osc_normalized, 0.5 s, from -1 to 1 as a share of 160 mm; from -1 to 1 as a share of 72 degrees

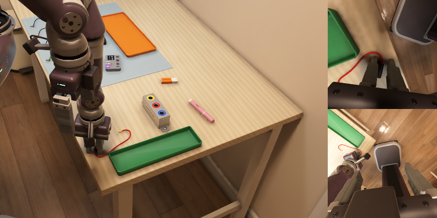R 348 38 1123, 0 0 -100, 0 -100 0, 94. L 305 194 813, -2 2 -100, -99 -13 1, 22. Camera 611 -465 1653, -12 72 -68, 97 22 7

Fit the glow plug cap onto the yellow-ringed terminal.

[0.000, 0.000, 0.000, 0.000, 0.000, 0.000, -1.00, 0.005, -0.031, 0.002, 0.000, 0.000, 0.000, 0.99]
